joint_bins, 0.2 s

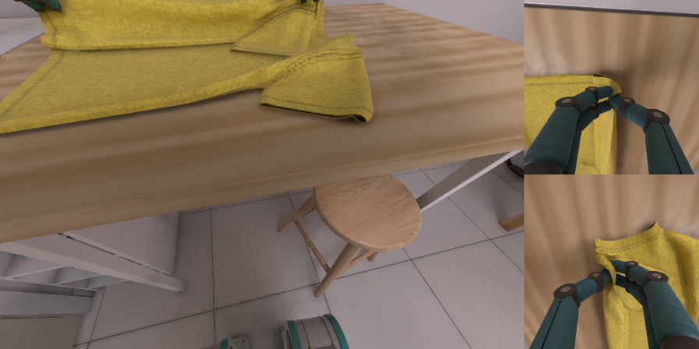R joints 106 59 -69 85 91 -91 -130, 583 -189 65, -1 0 -100, -100 1 1, 0, tips 0 -6 143, 12 7 145, -12 8 145. L joints 103 62 -67 85 -90 92 46, 585 221 65, -1 0 -100, 100 0 -1, 0, tips 0 6 142, 12 -6 144, -12 -6 144. Torso joints 372. Base. Head -12 52. Camera 167 -16 107, 60 -13 -79, -21 -98 0

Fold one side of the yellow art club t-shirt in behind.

128 127 128 126 127 129 127 0 128 128 128 128 128 128 128 128 128 128 127 128 126 127 127 127 0 128 128 128 128 128 128 128 128 128 128 128 128 128 128 128
